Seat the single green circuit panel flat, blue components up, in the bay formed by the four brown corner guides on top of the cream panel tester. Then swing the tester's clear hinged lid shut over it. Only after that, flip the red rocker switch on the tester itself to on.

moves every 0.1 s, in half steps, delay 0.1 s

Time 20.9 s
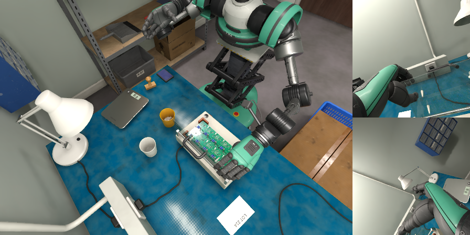C558 R478601409506491401403521492096t515488623i521606624m504606625r487607622l472604602e466665502 L522655297446583485556548567026t515474625i521433625m504433625r488432622l472430609e613670370

hold
L507498507498502501500t500496500i500503500m500503500r500503500l500503500
L515498516497504502500t500495499i500502500m500501500r500504500l500504500
L529498527494506506500t501485496i500507498m500504499r500506500l500506500
L539502535492510510500t502477492i499512496m500505498
L546508539489512512500t502481493r500504499
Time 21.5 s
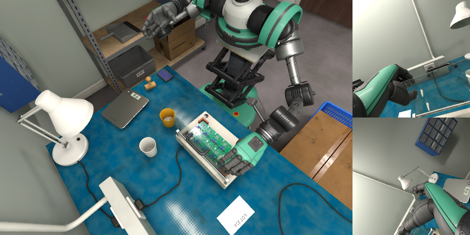C558 R478602409506491401403521492096t515488623i521606624m504606625r487607622l472604602e466665502 L526654300443581485557552564011t515463622i521437624m504436625r488436622l472435610e617672372

L548514543486512511500t501491497m500504499r500504499l500503500
L543520546485512510500t499516505i501496502m500498502r500497500l500497500
L538526549485512510500t499519505m500497502
L534534550485512510500t500518504i501495502
L532542546484512508500t500504501i500499501r500499500
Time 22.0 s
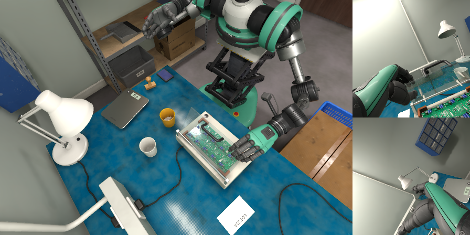C558 R478601409506491401403521492096t515488623i521606624m504606625r487607622l472604602e466665502 L537659312434573481557565550020t515471625i521436625m504437626r488436622l472434610e631681383

L528548541483510506500t500497499
L524552537483508506500i500501500
L517554534483506506500t500496499
L514554529483506506500t500497499
L509546522486504504500t501497499
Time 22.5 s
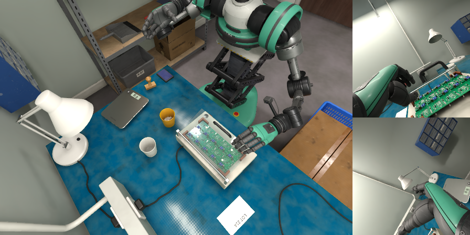C558 R478601409506491401403521492096t515488623i521606624m504606625r487607622l472604602e466665502 L543673322428564474555577534020t514471624i521436626m504436626r488435622l472433610e636695404

L504538514488502503500
L504530510491502501500t501498500
L504526507492502503500t501498500
L503524505494502502500
L502524503494500502500
